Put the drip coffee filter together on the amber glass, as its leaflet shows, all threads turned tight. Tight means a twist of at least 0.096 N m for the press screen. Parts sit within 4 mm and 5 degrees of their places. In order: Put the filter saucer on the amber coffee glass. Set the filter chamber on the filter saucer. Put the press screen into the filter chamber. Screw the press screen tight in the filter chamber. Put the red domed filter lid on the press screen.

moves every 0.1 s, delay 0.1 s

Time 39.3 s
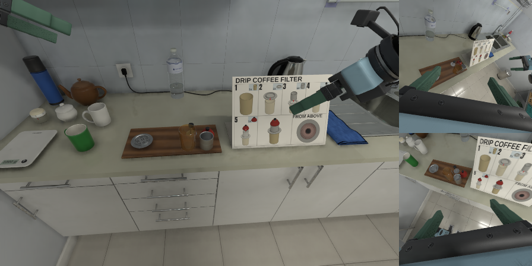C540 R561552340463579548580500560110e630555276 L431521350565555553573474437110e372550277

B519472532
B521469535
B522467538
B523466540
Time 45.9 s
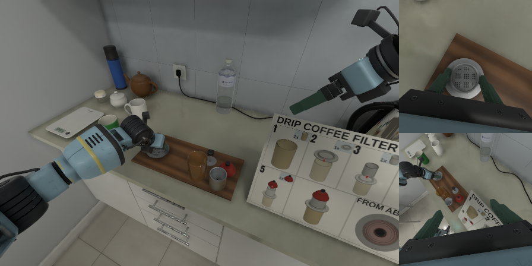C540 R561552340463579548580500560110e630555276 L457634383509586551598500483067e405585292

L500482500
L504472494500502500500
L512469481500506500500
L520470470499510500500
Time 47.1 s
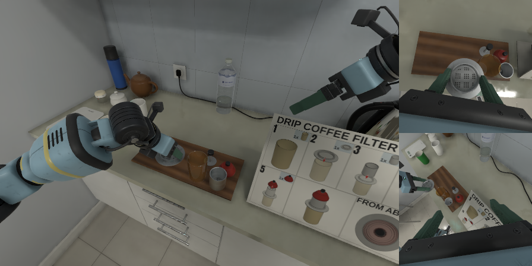C540 R561552340463579549580500560110e630555276 L478605349527586544585500447067e396578291

L508500499500501500500
hold
L500500499
hold
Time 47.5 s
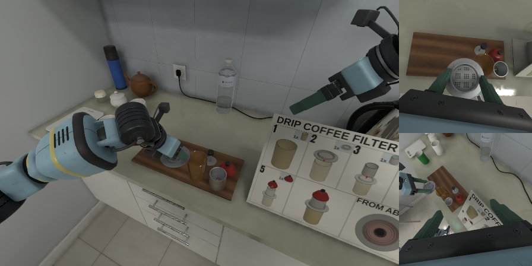C540 R561552340463579548580500560110e630555276 L481605348528586543584500445067e398577292

L506501501
L516503504
L526503505500500499500
L530504506
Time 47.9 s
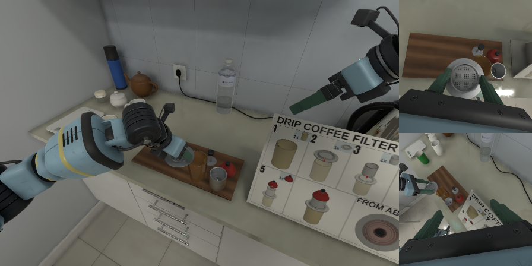C540 R561552340463579548580500560110e630555276 L486605349528586543584500445067e401578294

L529505506
L525506505501500500500
L517506503
L508508501
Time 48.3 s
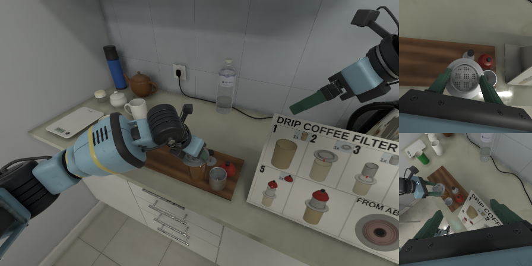C540 R561552340463579548580500560110e630555276 L498608351528586543584500445067e411579298

L502509500
L500509500
L499506500
hold
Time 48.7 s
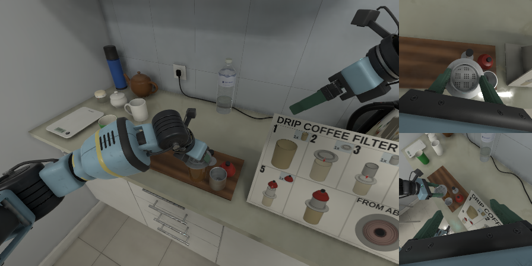C540 R561552340463579549580500560110e630555276 L499611351528586543584500445067e413581298

L500500500
hold
hold
L500500500500500500522
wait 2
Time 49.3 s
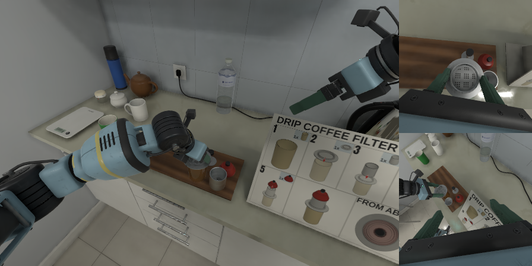C540 R561552340463579549580500560110e630555276 L499612351529585543584500445077e413581298

hold
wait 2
R492507498499497499500 L499490497
R482515497498493497494 L494481495
R473523496497490495500 L480486492500498499500
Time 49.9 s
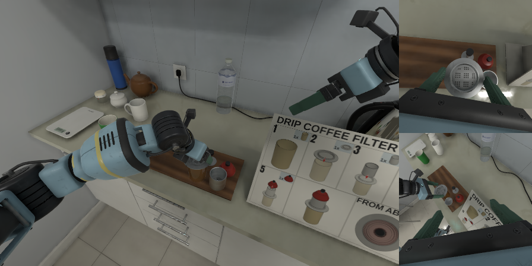C540 R560553339463580547579500562110e630556277 L499610350528585543584500445089e413581298

R467528495497488494490 L465498488501496499500
R464533494496486494500 L456506487501495500500
R465535495496485494495 L454510487501495500500
R468537498496485493500 L454513486501495499500
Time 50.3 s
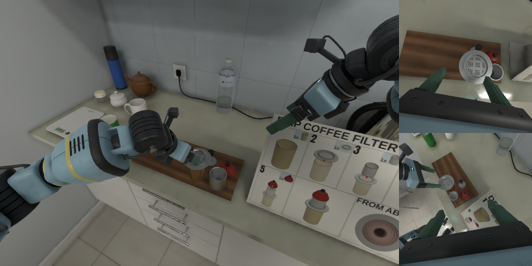C540 R546565337462585536566497575099e623560284 L485608346527585546586500449089e401581293

R470538501496485493496 L454512487501495499500
R471539503496485494500 L455511488501495500500
R472540504497485494495 L460511488501495500500
R473541504497486494500 L470508491501496500500
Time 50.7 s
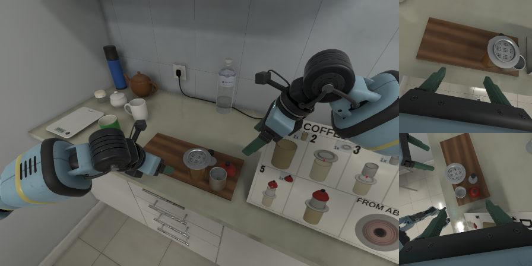C540 R533582338465591522547496588090e613567292 L465613340524583549590500456089e383582279

R474541505496486493500 L479505494e483494484
R475540507496486493500 L490503497500499500500e491495492
R476540508497487494500
R481540506498489496500
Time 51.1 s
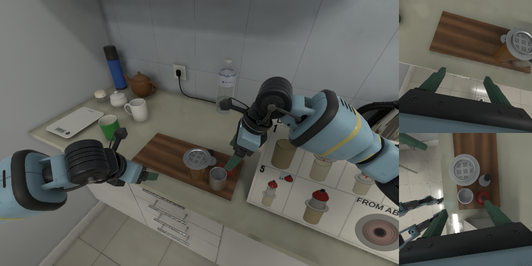C540 R521600340471595510526498597085e600572298 L455615337522583551592500460089e376580272

R487539504498492497500 L500500501
R492530502499495498500
R497521501 L500500500
R499510500
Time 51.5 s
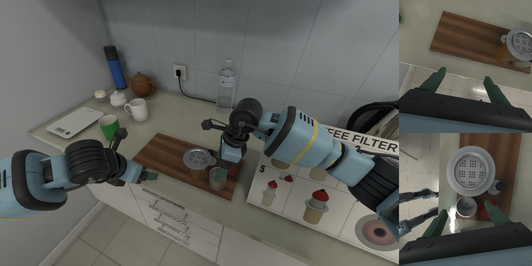C540 R515615342475597503514500599085e592578300 L455616337522583551592500460089e376580272

R500503500
hold
hold
R501510500500500500493
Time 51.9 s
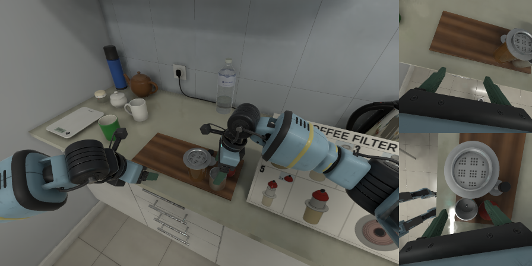C540 R514619343475597503513500599085e592579300 L455616337522583551592500460089e376580272

R501520499500500500488
R501525499
R501523499
R500519499501500501500
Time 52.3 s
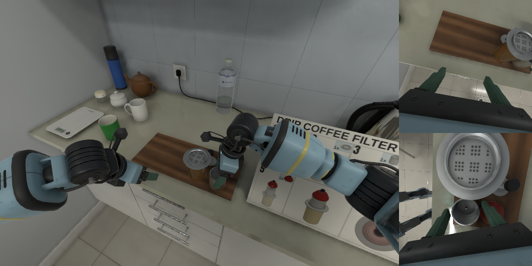C540 R514628342475597503513500599073e592582298 L455616337522583551592500460089e376580272

R500513500
R500507500500500500500
hold
hold
